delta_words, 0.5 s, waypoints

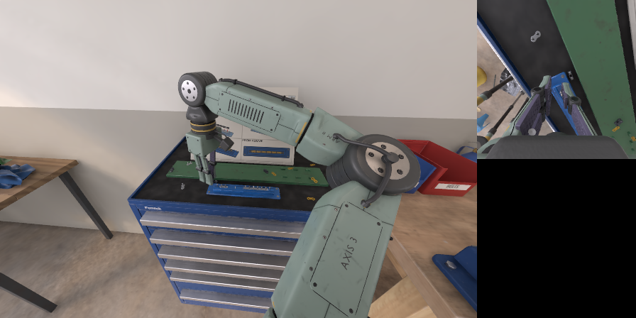R -90 304 386, -1 100 -1, 53 1 85, 18. Base. Head 1 32. Camera 361, 0 53 84, 100 0 0

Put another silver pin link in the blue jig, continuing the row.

R left 69 down 7 away 8 cw 35
